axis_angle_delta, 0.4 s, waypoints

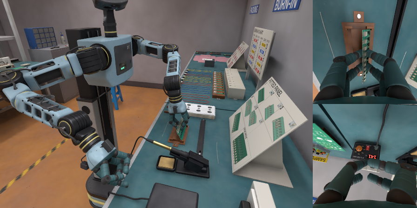R 363 -555 106, 74 -18 -64, 6 98 -20, 0, tips 1 1 133, 19 13 106, -19 13 106, -19 -12 106. L 456 -138 50, 21 0 -98, 98 0 21, 0, tips 19 7 130, 19 -7 130, -19 -7 130, -19 7 130. Base. Camera 551 -860 523, -26 86 -44, 96 29 -1

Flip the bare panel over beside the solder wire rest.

right position: 0.0 0.0 0.0; thumb: 0.0 0.0 0.0; index: 0.0 0.0 0.1; middle: 0.0 0.0 0.0; ring: 0.0 0.0 0.0
left position: 0.0 0.1 2.5; rotation: -0.03 1.00 0.06 0.5; gripper: 0.0; thumb: 0.0 -0.4 -0.2; index: 0.0 0.8 -0.3; middle: 0.0 0.7 -0.3; ring: 0.0 -0.8 -0.3
base: 0.0 0.0 0.0
